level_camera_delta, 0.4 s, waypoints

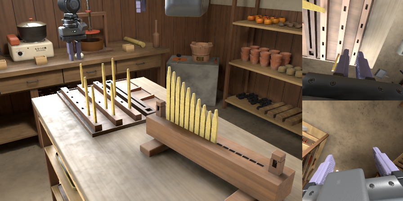R -69 183 2036, 0 100 0, 29 0 96, 94. L -315 286 1148, 0 100 -1, -84 -1 -54, 20. Base. Camera 1376, 0 39 92, 100 1 0

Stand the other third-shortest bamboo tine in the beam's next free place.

R500500500500500500500 L491520603501502500500 B500500500
